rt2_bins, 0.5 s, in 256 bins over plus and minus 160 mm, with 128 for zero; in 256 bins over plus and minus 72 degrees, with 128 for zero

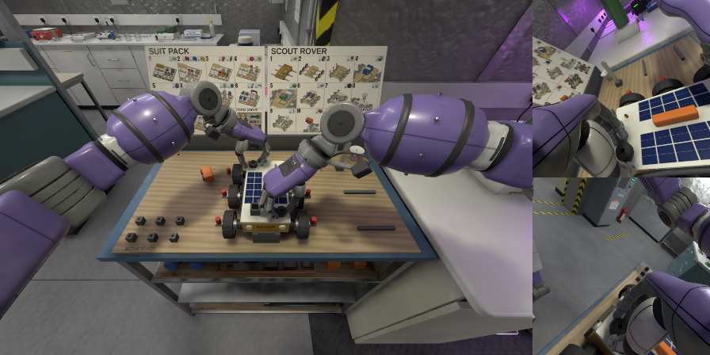R 428 -36 958, 1 -1 -100, -26 97 -1, 19, tips 15 30 124, 23 64 125, 6 64 125, -10 40 60. L 596 38 958, 0 1 -100, -38 92 1, 32, tips 15 -23 124, 23 -71 126, 7 -70 125, -10 -42 61. Base. Head 0 45. Camera 166 0 1321, 71 0 -70, 0 -100 0

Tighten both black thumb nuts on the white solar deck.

0 128 128 128 128 128 47 245 128 129 128 128 128 128 128 128 128 128 129 126 128 128 128 128 128 198 171 128 128 128 128 128 128 128 128 128 128 129 130 128 128 128 128 128
